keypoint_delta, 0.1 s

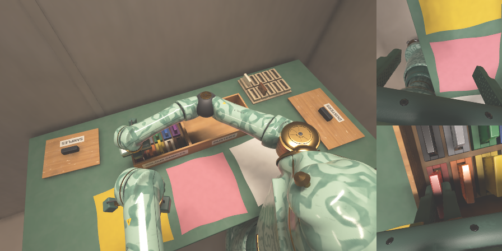R -233 798 392, -8 97 25, 94 0 33, 12. L -108 614 120, 0 100 0, 9 0 100, 110. Base. Camera 870, -3 84 54, 100 4 0

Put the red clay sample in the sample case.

R500502501505499501496499498 L500500500 B500500500
